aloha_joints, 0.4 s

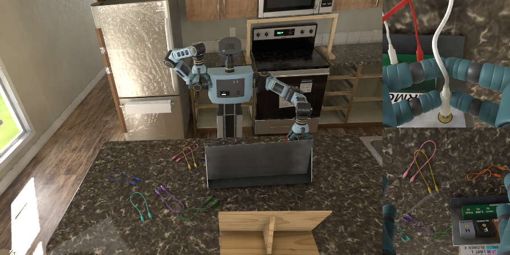R joints -17 142 57 92 -36 108 136, 361 -195 451, 0 0 -100, 0 100 0, 112, tips 19 -66 131, 19 66 131, -19 66 131, -19 -66 131. L joints 82 39 -62 54 71 -103 -74, 603 359 168, 4 0 -100, -8 100 -1, 0, tips 19 4 106, 19 -5 106, -19 -11 107, -19 10 107. Torso joints 764. Base. Camera 1915 -91 1146, -84 -10 -54, -7 99 -8
[1.433, 0.687, -1.076, 0.951, 1.233, -1.793, -1.297, 0.00, 0.019, 0.004, 0.106, 0.019, -0.005, 0.106, -0.019, -0.011, 0.107, -0.019, 0.010, 0.107, -0.290, 2.480, 0.997, 1.600, -0.632, 1.891, 2.373, 1.00, 0.019, -0.066, 0.131, 0.019, 0.066, 0.131, -0.019, 0.066, 0.131, -0.019, -0.066, 0.131, 0.764, 0.000, 0.000, 0.000]

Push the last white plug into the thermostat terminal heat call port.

[1.479, 0.592, -1.095, 0.765, 1.202, -1.763, -1.377, 0.00, 0.019, -0.007, 0.096, 0.019, 0.011, 0.091, -0.019, 0.007, 0.091, -0.019, -0.008, 0.091, -0.301, 2.488, 0.995, 1.589, -0.636, 1.889, 2.366, 1.00, 0.019, -0.066, 0.131, 0.019, 0.066, 0.131, -0.019, 0.066, 0.131, -0.019, -0.066, 0.131, 0.764, 0.000, 0.000, 0.000]
